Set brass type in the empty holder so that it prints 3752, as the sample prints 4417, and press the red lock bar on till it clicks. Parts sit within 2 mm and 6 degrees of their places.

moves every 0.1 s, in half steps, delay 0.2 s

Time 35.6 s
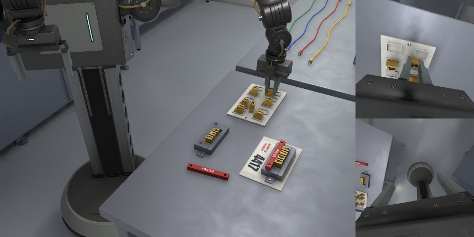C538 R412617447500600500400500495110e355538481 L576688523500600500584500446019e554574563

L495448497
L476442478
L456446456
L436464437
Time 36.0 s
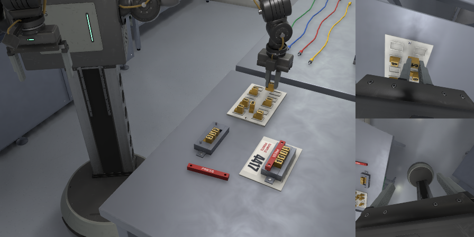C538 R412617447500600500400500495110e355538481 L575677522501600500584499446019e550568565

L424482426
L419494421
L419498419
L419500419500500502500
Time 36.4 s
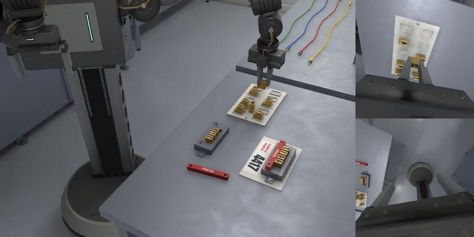C538 R412617447500600500400500495110e355538481 L562672510501600500584499446019e551568559

L419500421e516526428
L419500421e510520418
L419498419e500508408
L421500421e487492401
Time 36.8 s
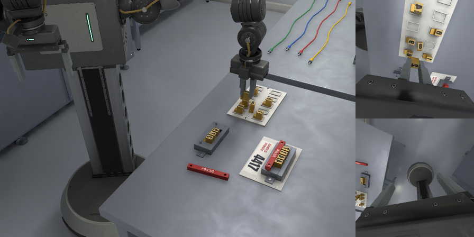C538 R412617447500600500400500495110e355538482 L543672491501600501584500446019e555573543

L424502424
L433510434
L448516448
L470520471
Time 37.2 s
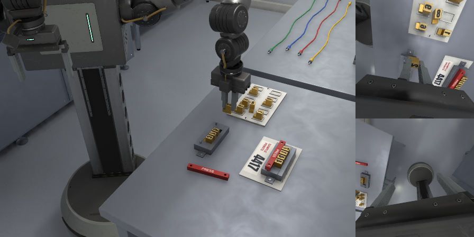C538 R412617446500600500400500495110e355538482 L528674477501600501584500446019e550570523

L490520490
L500514498
L502508500
hold
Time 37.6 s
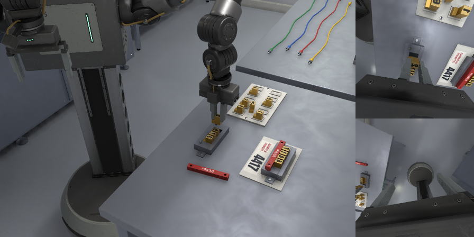C538 R412617446500600500400500495110e355538482 L524678473500600500584500446019e548571516

hold
hold
hold
hold
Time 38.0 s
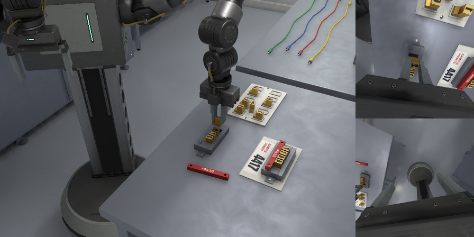C538 R412617446500600500400500495110e355538482 L524678473500600500584500446019e548572516

L500510500
L500522500
L500526500
L500522500
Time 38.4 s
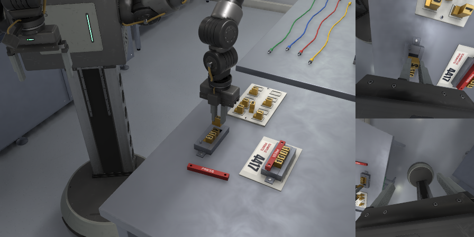C538 R412617447500600500400500495110e355538482 L524681473500600500584500446019e549573515

L500518500
L500514502
L498514502
L500518500
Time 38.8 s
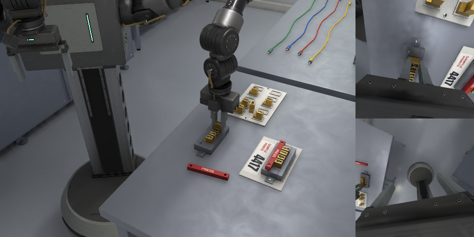C538 R412617446500600500400500495110e355538482 L524685473500600500584500446019e549575513

L500512500
hold
hold
hold
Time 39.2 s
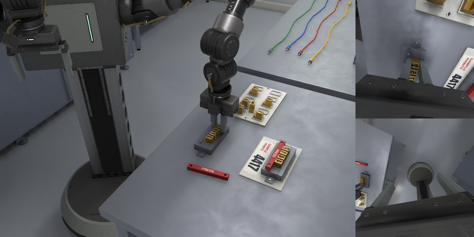C538 R412617447500600500400500495110e355538482 L524687473500600500584500446019e549577512

hold
L500500500500498500514
L500500500500498500513
hold
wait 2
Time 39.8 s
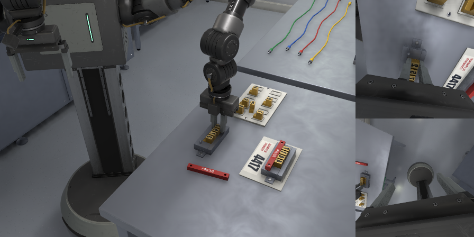C538 R412617447500600500400500495110e355538482 L524687473500600500585500447032e549577512

hold
L500490500
L500474500
L495464495500510500500
L489464485500524500500
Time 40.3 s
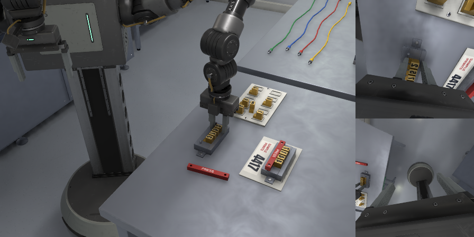C538 R412617446500600500400500495110e355538482 L524686473500600500585500447032e549575513

L483470476500534500500
L478480469500538500500
L478488462500540500500
L476492462500540500500
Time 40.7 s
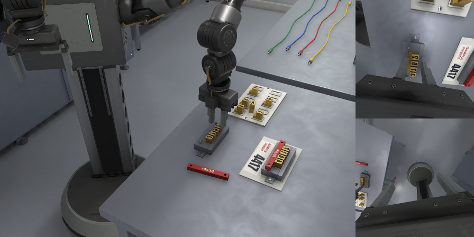C538 R412617447500600500400500495110e355538482 L521679468500600500571500430032e546570510

L476494462500538500500
L476496462500538500500
L476498462500538500500
L474498461498538500500
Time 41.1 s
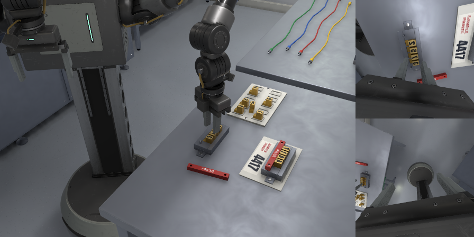C538 R412617447500600500400500495110e355538482 L516678460500600500549500413032e539568502

L474500461500538500500
L476500462500540500500
L476500462500538500500e478504469
L476502462500538500500e488516471
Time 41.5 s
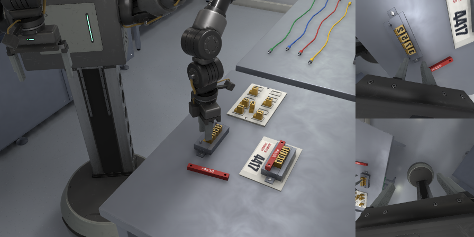C538 R412617447500600500400500495110e355538482 L511678453500600500526500403032e533566493

L476504462500538500500
L476504462500538500500
L476506462498540502500e484518472
L475510464500540502500e488524473
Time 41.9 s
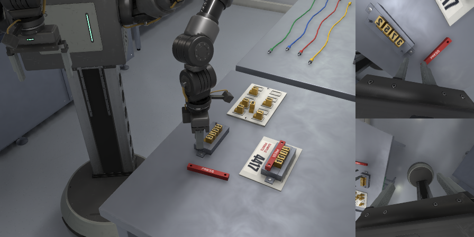C538 R412617447500600500400500495110e355538482 L506678444500600501495501400032e528568487

L480518469500538500500e482522469
L484528472498538500500e476516468
L488532481498530500500e483516474
L493526492
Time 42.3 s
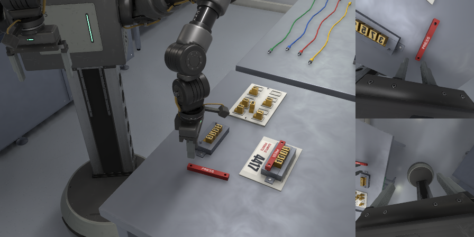C538 R412617447500600500400500495110e355538482 L502681438500600501470501405032e525573480

L498518498
L502512502
L502506502500500500500
hold
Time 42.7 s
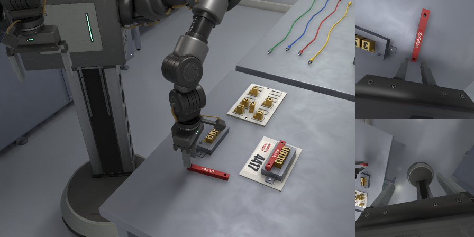C538 R412617446500600500400500495110e355538481 L501686436500600500461500408032e523575478

hold
hold
L500512500
L502524502
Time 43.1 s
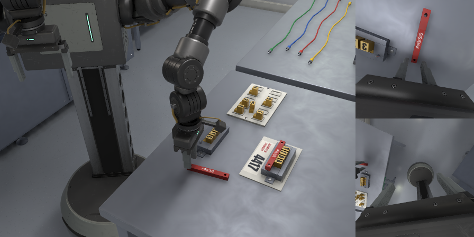C538 R412617446500600500400500495110e355538482 L501687437500600500461500408032e523575478

L502532502
L500528500
L500518500
hold
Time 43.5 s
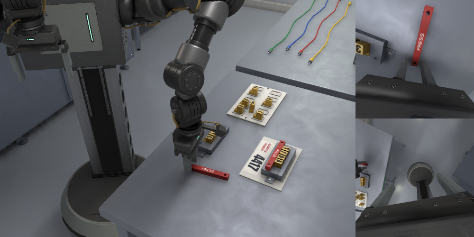C538 R412617446500600500400500495110e355538482 L501692437500600500461500408032e523579476

hold
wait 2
L500500500500500500468
hold
hold
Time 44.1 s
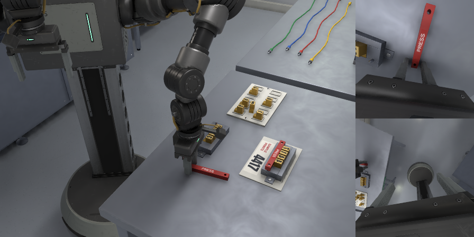C538 R412617446500600500400500495110e355538482 L501693437500600500461500408032e523580476

hold
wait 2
L500496500
L500484500
L500466500
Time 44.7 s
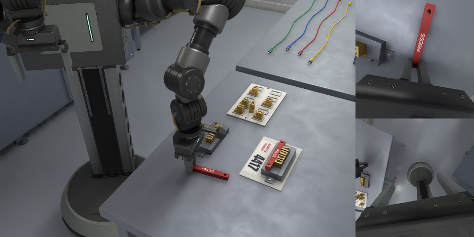C538 R412617446500600500400500495110e355538482 L501693437500600500461500408016e523580476

L500448500
L500438502500502500500
L502444509500516500500e516476528
L507458516500530500500e524488530
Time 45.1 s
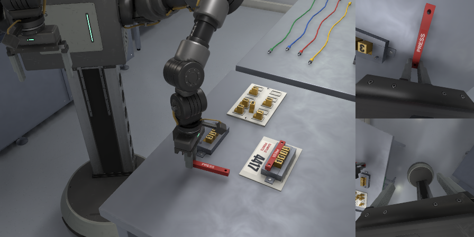C538 R412617446500600500400500495110e355538481 L501685437500600500460500408016e524573479

L513472525502538500500e522488529
L516480532502540500500
L517486534500540500500
L517490536500540500500
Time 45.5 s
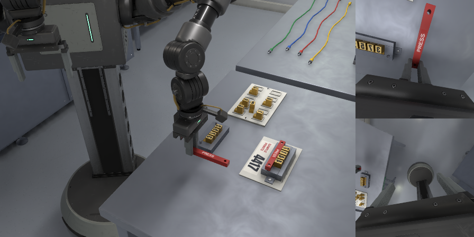C538 R412617446500600500400500495110e355538482 L503677442500600500439500421016e528570486

L519494537500540500500
L518496539500540500500
L519498537500540500500
L519498537500538498500
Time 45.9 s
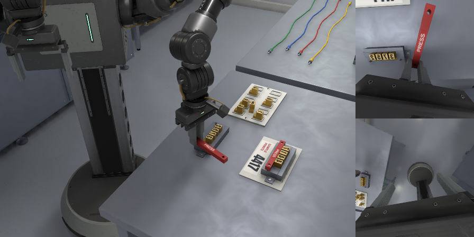C538 R412617446500600500400500495110e355538482 L507675449500600500419500442016e533568492

L519498537500540498500
L519498537500540500500
L519500537500538500500
L518500539500538500500
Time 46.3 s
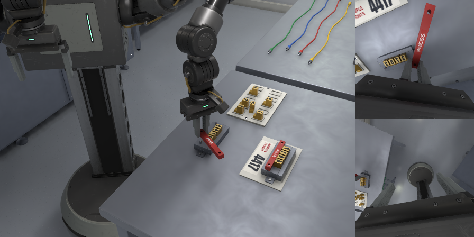C538 R412617446500600500400500495110e355538482 L511675457500600500405500468016e537567499

L518500539500540500500
L519500537500540500500
L518500539500540500500
L518500539500538500500
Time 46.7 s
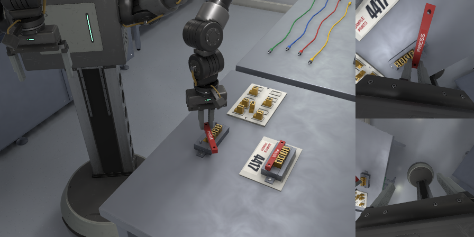C538 R412617447500600500400500495110e355538482 L515675464500600500400500496016e542567506

L519500537500538500500
L519502537502540498500e523512536
L518504539502540498500e524516538
L517506536500540500500e522516540
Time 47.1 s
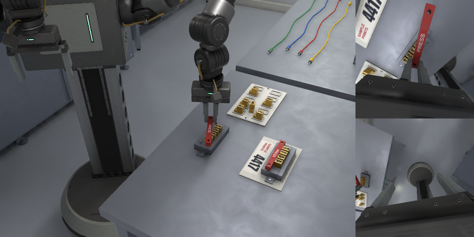C538 R412617447500600500400500495110e355538482 L519675472500600500403500524016e547569514

L517510534500540500500
L516516530500538500500
L508520518500522500500
L503520507500508500500
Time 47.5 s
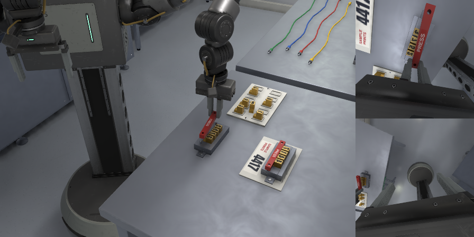C538 R412617447500600500400500495110e355538482 L523678479500600500414500550016e551573521

L500514500
L498508500
L498504500
hold
